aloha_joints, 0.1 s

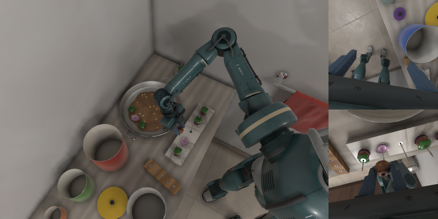R joints 33 105 -56 117 -63 75 -115, 245 -405 151, -23 36 -91, -85 -53 1, 30. L joints 98 9 -82 76 96 -101 69, 480 -12 302, 0 0 -100, 0 -100 0, 110. Torso joints 479. Base. Camera 474 -89 1083, -20 -41 -89, -91 42 1
[1.713, 0.149, -1.426, 1.331, 1.671, -1.765, 1.203, 1.00, 0.582, 1.834, -0.973, 2.039, -1.103, 1.301, -2.002, 0.28, 0.479, 0.000, 0.000, 0.000]

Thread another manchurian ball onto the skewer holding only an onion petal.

[1.713, 0.149, -1.426, 1.331, 1.671, -1.765, 1.203, 1.00, 0.577, 1.859, -0.991, 2.112, -1.111, 1.252, -1.965, 0.27, 0.479, 0.000, 0.000, 0.000]
